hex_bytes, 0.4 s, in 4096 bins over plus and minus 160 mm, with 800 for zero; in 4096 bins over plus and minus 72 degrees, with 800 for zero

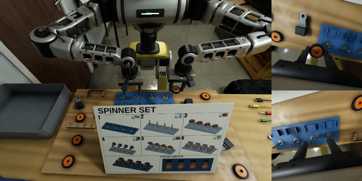R -41 498 389, 0 100 0, -100 0 -2, 64. L 188 506 405, 1 100 0, -100 1 5, 49. Base. Camera 593, -3 78 62, 100 4 0

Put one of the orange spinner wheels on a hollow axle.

A23C988817FB80C83E6B58959F77D8800800800A4E800800800
